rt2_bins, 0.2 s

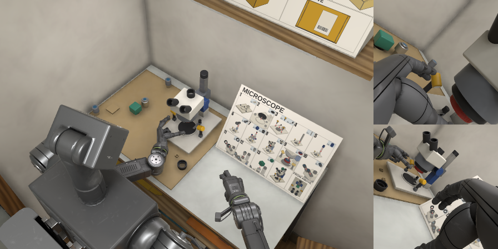R 442 -129 156, 27 32 -91, 58 70 42, 64, tips 12 1 105, 20 77 105, 6 78 106, -8 34 56, -18 33 50. L 571 219 97, 98 -17 -5, -17 -99 -1, 81, tips 12 10 103, 20 -89 104, 5 -89 105, -8 -33 55, -18 -33 50. Base. Camera -112 -426 1278, 47 40 -78, 64 -76 0

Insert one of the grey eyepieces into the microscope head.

0 128 128 128 128 128 128 53 128 128 128 128 128 128 128 128 128 128 128 128 128 128 128 120 144 135 134 130 116 44 128 119 128 128 136 129 128 136 128 128 128 128 128 128 128 128 128 128
